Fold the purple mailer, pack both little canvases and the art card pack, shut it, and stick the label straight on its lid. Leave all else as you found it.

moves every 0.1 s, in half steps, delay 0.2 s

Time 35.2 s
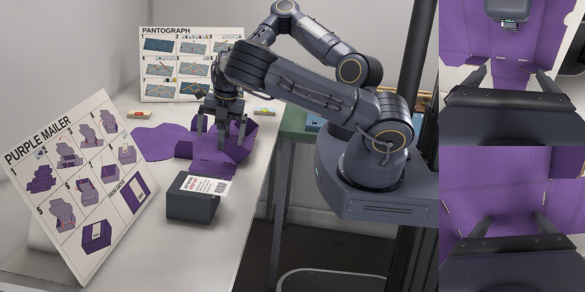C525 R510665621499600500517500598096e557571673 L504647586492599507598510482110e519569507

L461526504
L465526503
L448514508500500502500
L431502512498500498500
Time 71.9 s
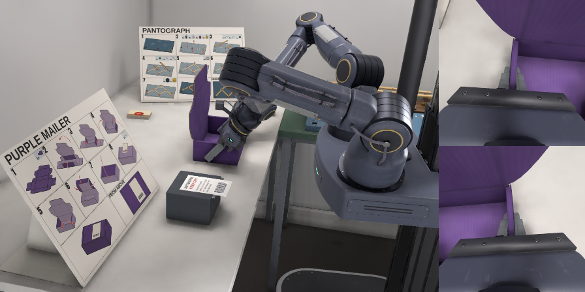C525 R507663639437577511517500599025e583583691 L498663587438578510516500599014e517575518

R492504501 L496504499
R490494500 L496496499
R492484501 L496486499501498508500
R494462501 L496462499
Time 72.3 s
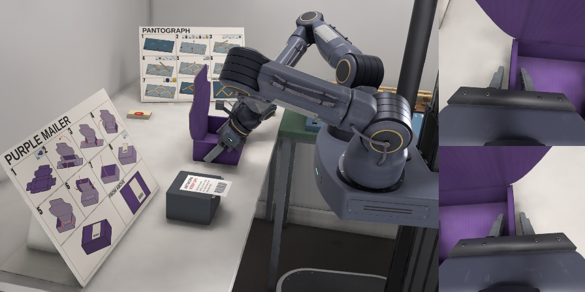C525 R506662639437577510516500599034e583583691 L498662588437577510516500599035e518574518

R502438500500500502540 L502436498501500504506e511464483
R518418503499500492540 L516418490499500494500e517448468
R533418511499498482540 L524418475498500484500e524442451
R549448538497498479540 L519440444501500482500e525448425
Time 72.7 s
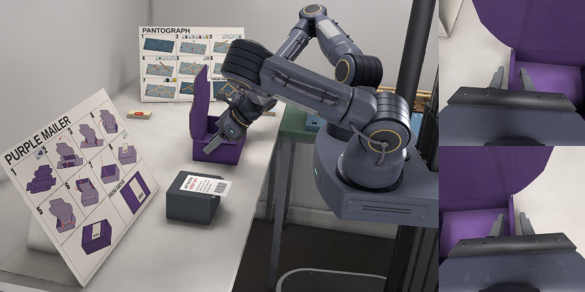C525 R508649640439579510516500599034e587570688 L499648586439579510515500599035e520567515

R561484566497498479540e587426473 L509470412502500486500e525464401
R565504579497496481540e584448476 L505486400502500488500e530472393
R566506583497496481540e575456473 L503488397504500488500e543472391
R566504583499498480540e566472480 L505488398504500488500e552472395
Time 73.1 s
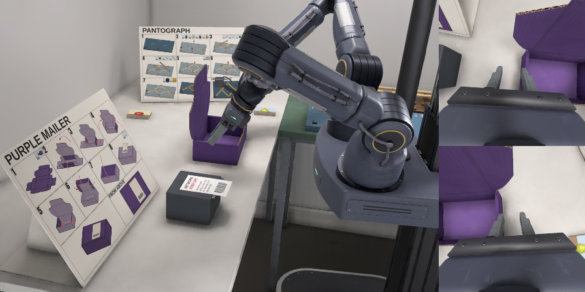C525 R519645652450587507514500599035e604551681 L501642571447584510516498599041e526557495

R568504585499498480540e564490489 L506488394503500490500e564470396
R568506585497496479528e563506497 L508492394503500490500e573472404
R568506583497496479500e556516502 L511496397502502488500e580474415
R567506581499496480500e550520505 L511498399502502488500
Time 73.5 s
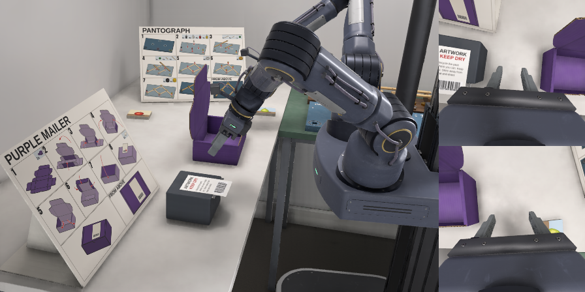C525 R534646673465594504511500599090e618548678 L503639546454588513516493599041e540551473

R567506581499496480500e542520506 L511498399504500488500
R566506583499496480500e534520505 L512498395504500488500
R560504572499496482500e523518506 L511498399503500490500
R540502546500498488500 L511498397501500490500
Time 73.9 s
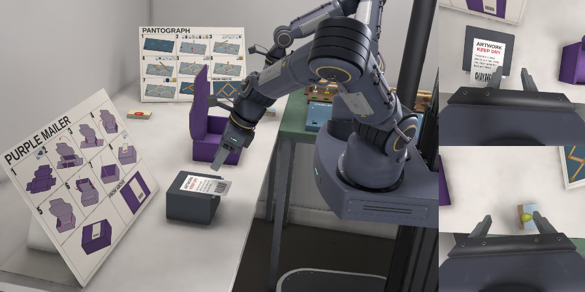C525 R548647690479598502509500600092e628552679 L505639524462591516516489598041e560546459

R517500519 L511498402501500490500
R504500503 L508498436501500492500
L504500476
hold
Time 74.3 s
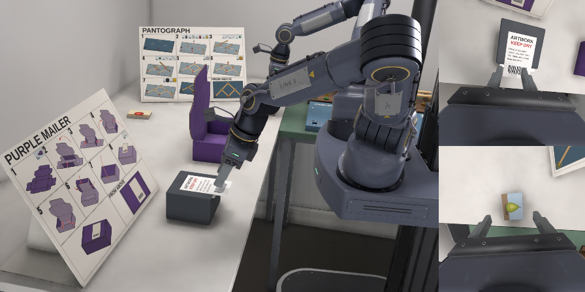C525 R552648694482598501508500600092e630554680 L507638508468593517515487598041e575544452

hold
R496520499
R491542503
R489554504
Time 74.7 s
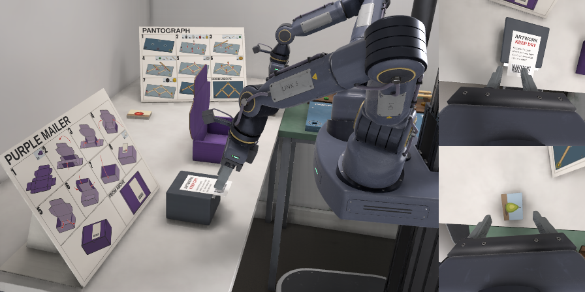C525 R551649694483598502508500600092e629555681 L507639508468593517515487598041e575544452

R491552503500502500500
R496546499e489534521
R498540500500500500486
R502528500
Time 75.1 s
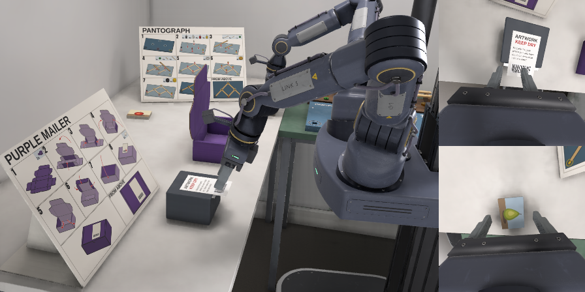C525 R549662695483599501509500600092e625562686 L507639508468593517515487598041e575544452

R502516498
R502506498
hold
hold
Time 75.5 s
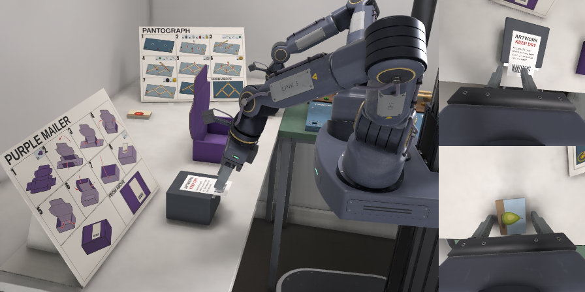C525 R549665695483599501508500600078e625565687 L507639508468593517515487598041e575544452

R502500500500500500475
hold
R500498498
R500498498
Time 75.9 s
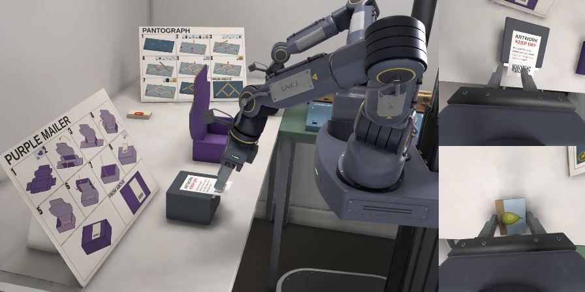C525 R549665695483599501508500600059e625565687 L507639508468593517515487598041e575544452

hold
R502498500500500500493
R502490500500500500504
R502478498
R502452498
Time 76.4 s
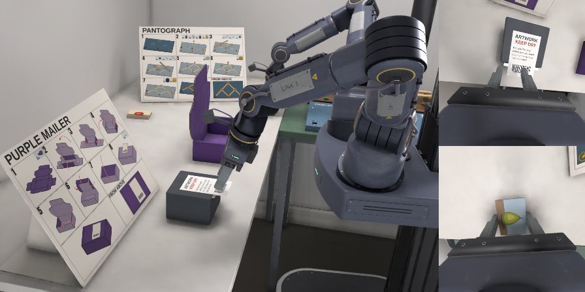C525 R549665695483599501508500600059e625564687 L507639508468593517515487598041e575544452

R500420500e516456472
R500422498e516460474
R502458498
hold
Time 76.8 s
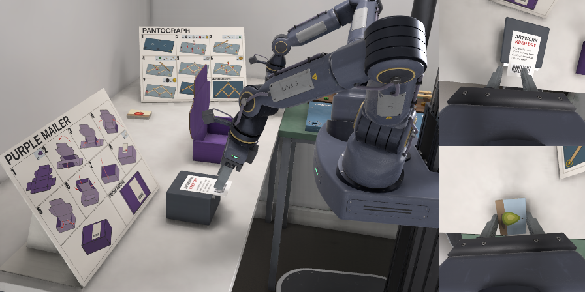C525 R549653695483599502509500600059e627556682 L507639508468593517515487598041e575544452

hold
hold
hold
hold
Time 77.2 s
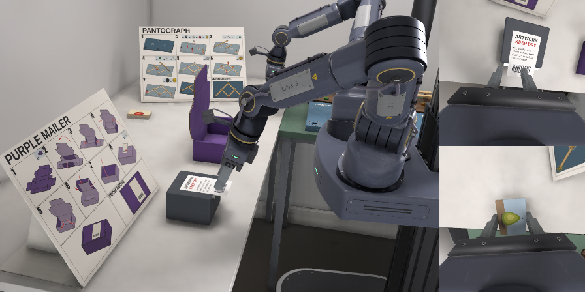C525 R549650695483599501508500600059e627556682 L507639508468593517515487598041e575544452

hold
hold
R502498500
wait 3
R484494461
R465488424500502502500
R455486406e455474493
R457486409500502500500e452482497
R457488409500502500500e446486496
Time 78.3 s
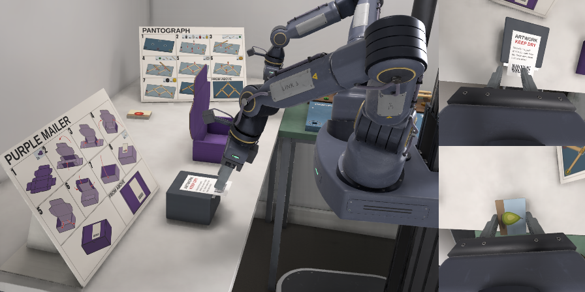C525 R544649685482598502509500600059e621552681 L507639508468593517515487598041e575544452

R457488409500502500500e442488495
R455486406500502500500e438492497
R457486409e436496498
R457488409498502500500e432500498
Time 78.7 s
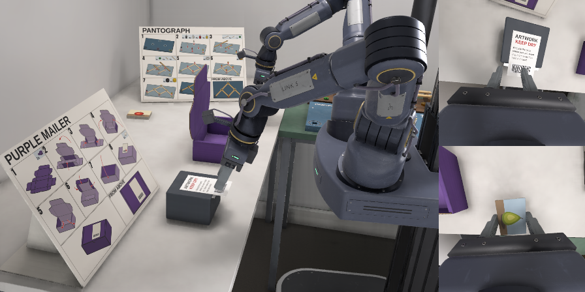C525 R533646663483599503511499599059e609549680 L507639508468593517515487598041e575544452

R455486408e426504495
R457486411500502502500e424506493
R457486411500502502500e421510490
R457488409e418514484
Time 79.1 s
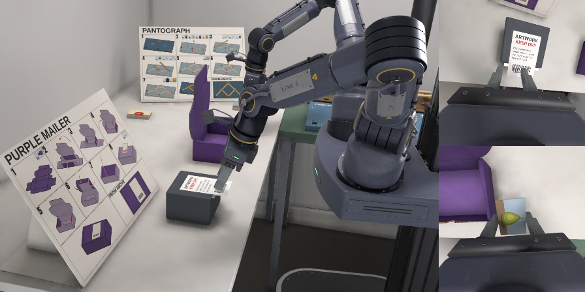C525 R525644646483599502512500599059e593549678 L507639508468593517515487598041e575544452

R455488408500502500500e412516477
R455494406500502500500e409520472
R458504413498502500500e410524468
R468526430498502502500e421530472
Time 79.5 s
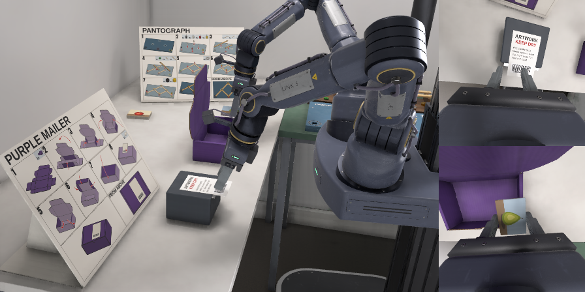C525 R514642624483599503514500599059e574553673 L507639508468593517515487598041e575544452

R477548448500502502500e431538477
R488574472e445548490
R497586491e456554497
R502572500
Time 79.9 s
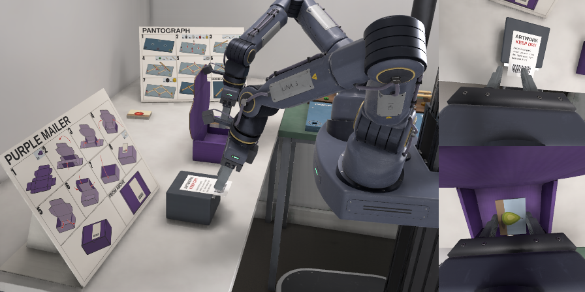C525 R508652612483599503516500599059e559561669 L507639508468593517515487598041e575544452

R502548500
R502526500 Le501508494
R502514500500500500518
R502506502
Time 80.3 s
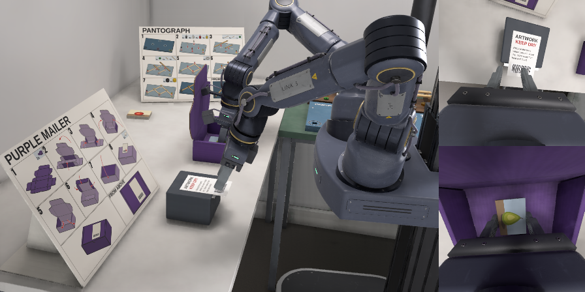C525 R508663612483598503515500599059e554568669 L507639508468593517515487598041e575544452

hold
hold
R502500500
hold
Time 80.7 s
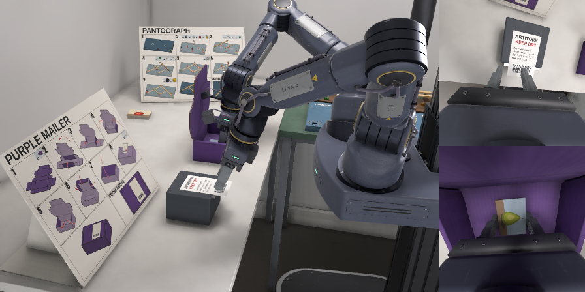C525 R508665612483599503515500599073e554568669 L507639508468593517515487598041e575545452

hold
R502498500
R502494500
R502474500
R502450500
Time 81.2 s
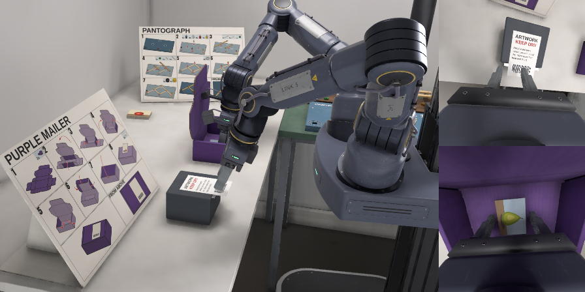C525 R508664612483598503516500599077e554568669 L507639508468593517515487598041e575545452

R502422500e528458500
R501408504500500500515e538452502
R504420527500500502500e551454510
R508444554501498506500e565462522
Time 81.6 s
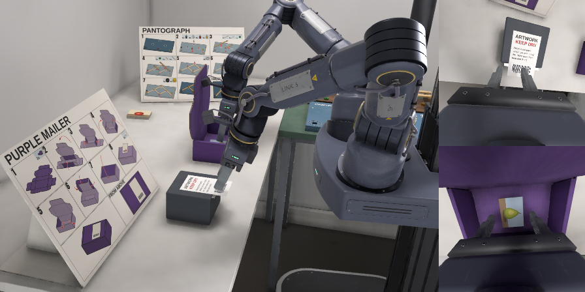C525 R508650613483598503516500599077e560559669 L507639508468593517515487598041e575544452

R510470582500498510500e578472532
R512486597500498510500e584480533
R513492605502498512500e587484529
R513494603502498512500e586486523
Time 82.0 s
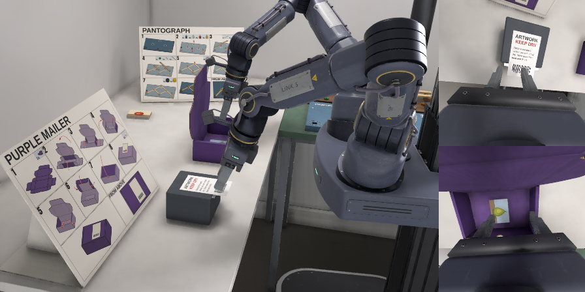C525 R510642629477597503514501599090e577552675 L507639508468593517515487598041e575544452

R514494607502498512500e584490519
R510494607502498512500e576496518
R497492601502498512500e558506517
R483494597502500512500e540518518
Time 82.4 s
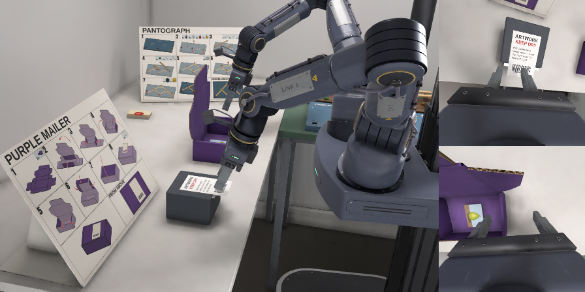C525 R512640654467594503512501599092e595550679 L507639508468593517515487598041e575545452

R462498593502500512500
R445498587502498512500
R437498586502498512500
R433500581502498512500
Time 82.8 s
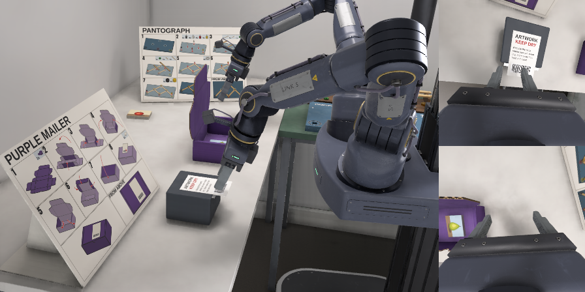C525 R505640671460591504511501599092e599556684 L507639508468593517515487598041e575545452

R424504551502498512500e461554520
R410508519502498512500e441554513
R400512495502498512500e427548503
R395514482502498512500e420544494
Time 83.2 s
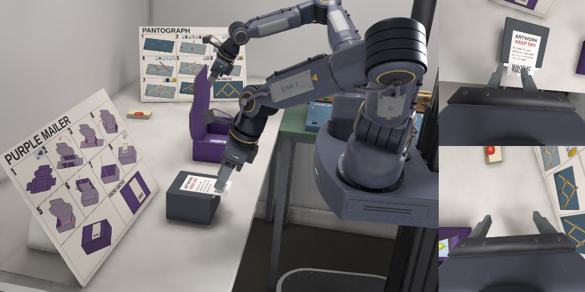C525 R485642683451587504509501600092e591568688 L507639508468593517515487598041e575544452

R394514478502498514500e417546488
R392514476502500514500e420548482
R394514476502500514500
R394514476502498512500
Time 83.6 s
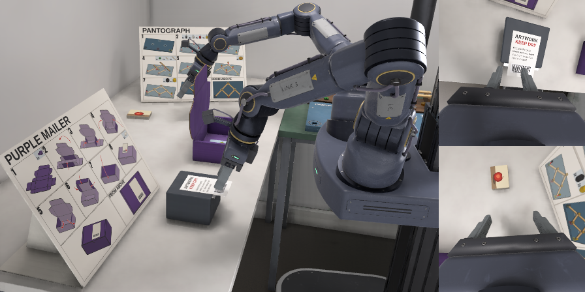C525 R463645679443582504508501600092e574578686 L507639508468593517515487598041e575544452

R396514478502498512500
R406512480502498512500
R438506485
R473500490501500504500
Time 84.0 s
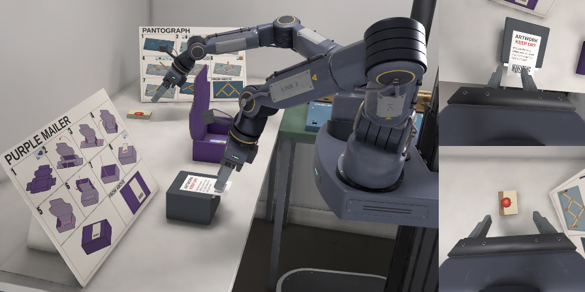C525 R444648676437578504506500600092e558588679 L507639508468593517515487598041e575544452

hold
hold
hold
hold
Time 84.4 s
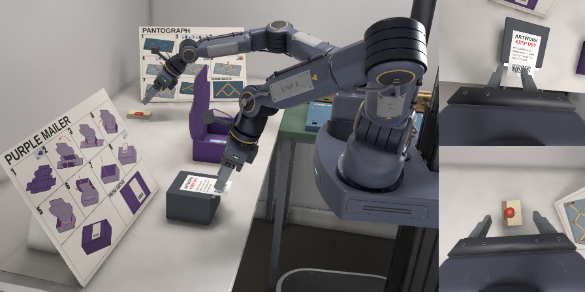C525 R441649675436577504506500600092e555589677 L507639508468593517515487598041e575544452

R490516499e485522492
R478534499500502500500e476542484
R472542498e467544477
R472538498500502502500
R484540498
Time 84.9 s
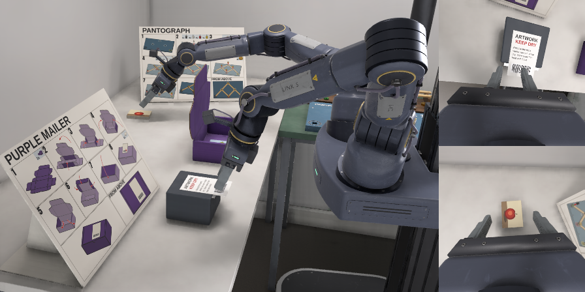C525 R436655675436577505507500600092e551595674 L507639508468593517515487598041e575544452

R496536499500500500486
R502528500500500500500
R502516500
hold
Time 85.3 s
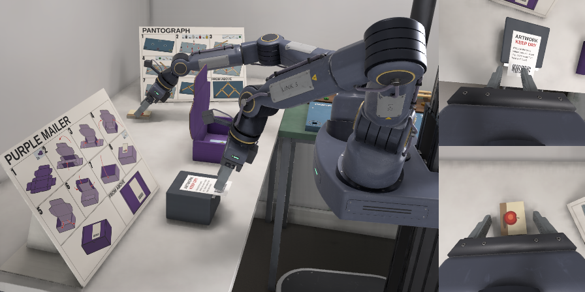C525 R434662674436577505507500600092e548600671 L507639508468593517515487598041e575544452

hold
R502498500500500500475
hold
hold
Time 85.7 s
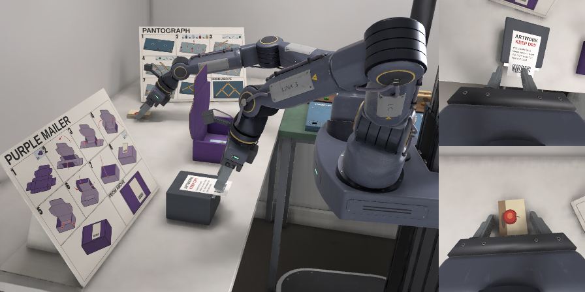C525 R434664674436577505508500600064e548601671 L507639508468593517515487598041e575544452

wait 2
R502498498500500500494
R502496498
R502484500
R502466500
R502434498
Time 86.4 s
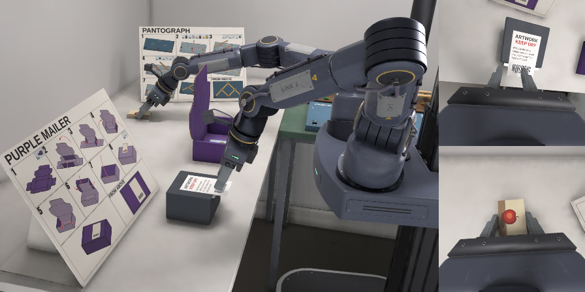C525 R434663674436577505508500600059e548600671 L507639508468593517515487598041e575544452

R502412498
R502434498
R502476498
R500498500
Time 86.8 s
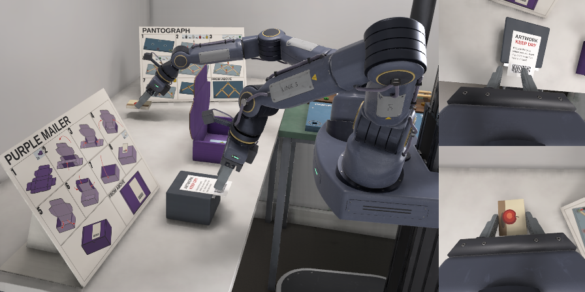C525 R434650674436577505508500600059e549592672 L507639508468593517515487598041e575544452

hold
R508496499e507508507
R544490501e538482532
R585486501500502500500e569452551
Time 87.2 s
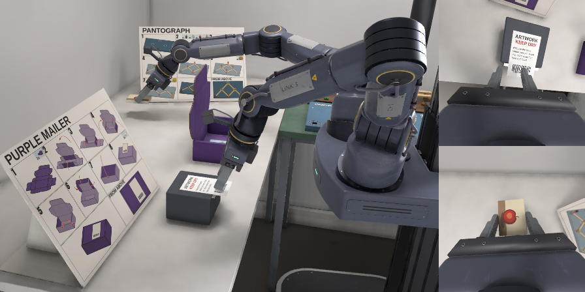C525 R435649674436577505508500600059e550592672 L507639508468593517515487598041e575544452

R603482499e585440551
R609482498500502500500e589440544
R609484498e588444535
R607486498
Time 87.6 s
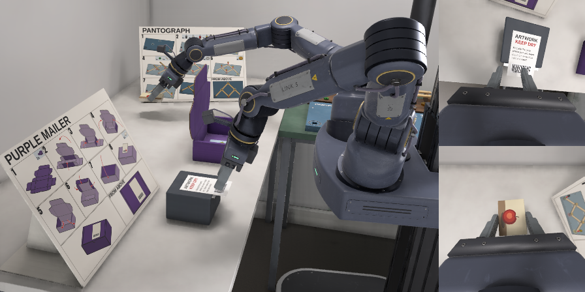C525 R451646674436576506509500600059e567580683 L507639508468593517515487598041e575544452

R605484500
R605486500498502500500
R606484498e583446500
R606484496500502498500e582448494
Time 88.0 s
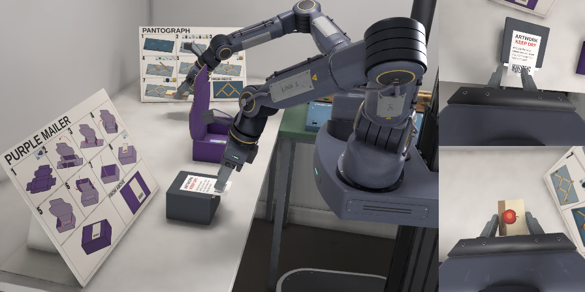C525 R476642674436576507510500599059e585567687 L507639508468593517515487598041e575544452

R598488480500502498500e571448486
R594492464e562448481
R589496449e554458480
R586500438500502500500e547470485
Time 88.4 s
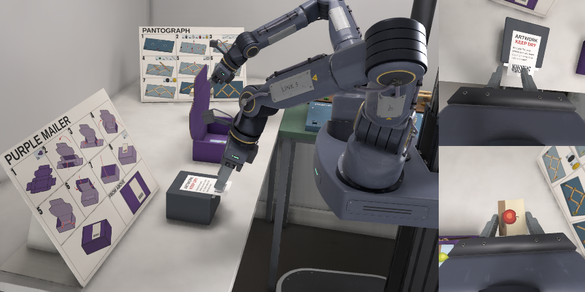C525 R495640672436577508511500599059e601556684 L507639508468593517515487598041e575545452

R568502427e529488494
R542500421498502500500e503506505
R513502411
R493502400500502500500
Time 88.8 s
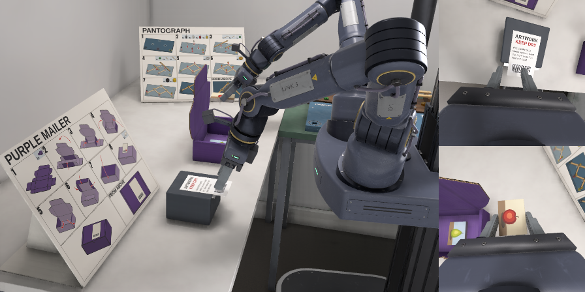C525 R511640656436577508513500599059e607553683 L507639508468593517515487598041e575545452

R484502394
R484500394500502500500
R483500396
R483502400
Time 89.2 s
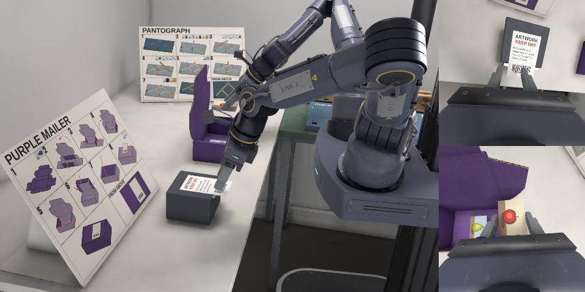C525 R509640634436577509514500599059e589561684 L507639508468593517515487598041e575544452

R485512409
R488526421500502500500
R493558454
R498584486
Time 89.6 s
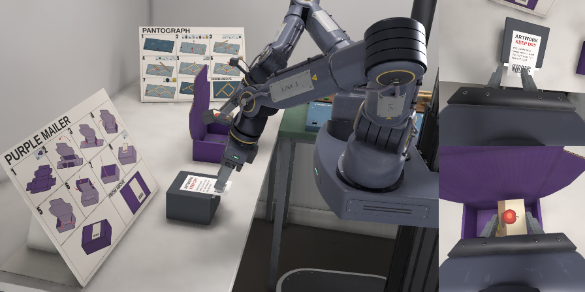C525 R506642617436577509515500599059e565568677 L507639508468593517515487598041e575544452

R502576500
R504548501
R504526501e495532505
R502514500500500500518
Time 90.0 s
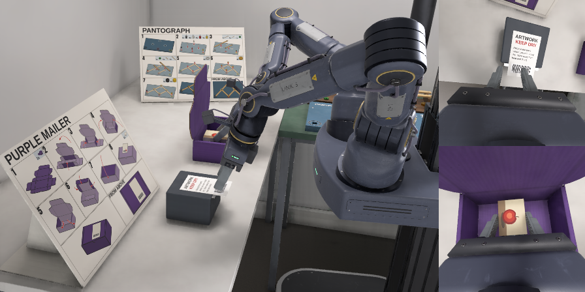C525 R505657613436577510515500599059e557581677 L507639508468593517515487598041e575544452

hold
hold
hold
R502500500
